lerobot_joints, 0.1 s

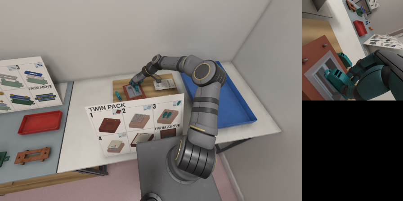R joints 30 61 47 82 10 46 -117, 544 152 90, 24 19 -95, -22 97 14, 12, tips 13 27 104, 18 51 106, 4 52 105. Torso joints 593. Base. Head -10 57. Camera 9 147 731, 53 -9 -84, -17 -99 0
{"j1.pos": 29.6, "j2.pos": 61.1, "j3.pos": 47.4, "j4.pos": 82.1, "j5.pos": 10.3, "j6.pos": 45.8, "j7.pos": -116.9, "grip.pos": 15, "thumb_x.pos": 12.8, "thumb_y.pos": 27.1, "thumb_z.pos": 104.3, "index_x.pos": 18.1, "index_y.pos": 51.2, "index_z.pos": 105.6, "middle_x.pos": 3.8, "middle_y.pos": 52.5, "middle_z.pos": 104.9, "t1.pos": 592.7, "forward.pos": 0.0, "left.pos": 0.0, "turn_left.pos": 0.0, "pan.pos": -9.8, "tilt.pos": 57.4}

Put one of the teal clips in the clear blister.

{"j1.pos": 29.9, "j2.pos": 61.2, "j3.pos": 47.3, "j4.pos": 82.8, "j5.pos": 10.4, "j6.pos": 44.8, "j7.pos": -117.0, "grip.pos": 0, "thumb_x.pos": 13.8, "thumb_y.pos": 35.5, "thumb_z.pos": 101.9, "index_x.pos": 17.4, "index_y.pos": 45.9, "index_z.pos": 104.0, "middle_x.pos": 3.8, "middle_y.pos": 50.8, "middle_z.pos": 104.3, "t1.pos": 592.7, "forward.pos": 0.1, "left.pos": 0.0, "turn_left.pos": 0.0, "pan.pos": -9.7, "tilt.pos": 57.2}
